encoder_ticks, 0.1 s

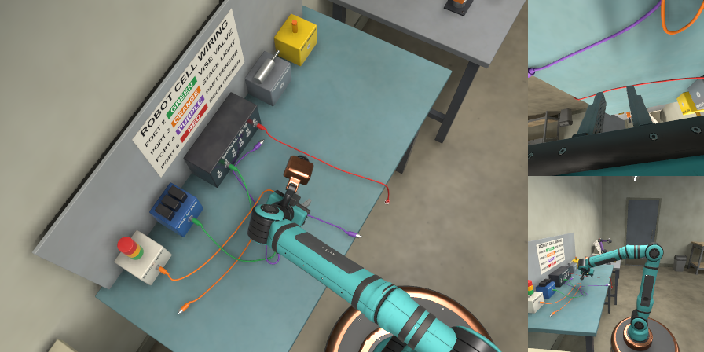R joints 11 -9 119 -44 72 101, 520 -238 919, -7 -66 -75, 99 -11 0, 32. Camera 236 185 2381, 26 -28 -92, -87 -48 -10
2172,1944,3405,1546,2864,3192,32

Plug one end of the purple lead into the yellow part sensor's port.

2180,1949,3403,1574,2954,3289,32
